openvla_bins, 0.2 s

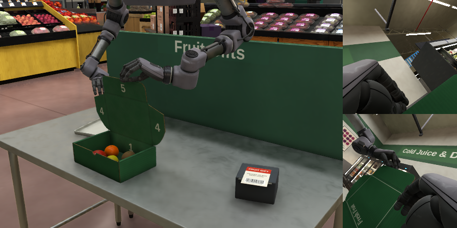R -272 -69 1618, 19 84 -51, 13 -54 -83, 32, tips 15 23 124, 23 70 125, 5 70 125, -13 70 122, -33 71 109. L -165 -123 1344, -86 49 11, 50 81 29, 0, tips 13 -45 123, 21 -52 126, 5 -53 125, -11 -50 122, -29 -52 109. Base. Camera 1423, -2 -95 -31

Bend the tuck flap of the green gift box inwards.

128 128 128 128 128 128 82 128 128 128 128 128 128 128 128 128 128 128 128 128 128 128 119 136 120 129 130 122 0 128 129 127 128 128 128 128 128 128 128 128 128 128 128 128 128 128 128
